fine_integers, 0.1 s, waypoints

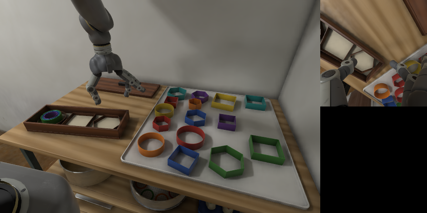R 586 71 110, 2 -1 -100, 65 -76 2, 93, tips 0 -59 176, 30 124 157, 0 57 178, -30 122 160. Base. Camera 15 -272 458, 82 21 -53, 24 -97 -2
58635,7058,11050,29318,10745,202,9316,0,-5925,17600,3034,12427,15678,0,5721,17808,-3034,12157,15979,0,0,0

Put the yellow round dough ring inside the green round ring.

61251,-213,10791,29019,11577,185,9358,0,-5968,17598,3034,12435,15668,0,5710,17805,-3034,12556,15594,40,0,-1
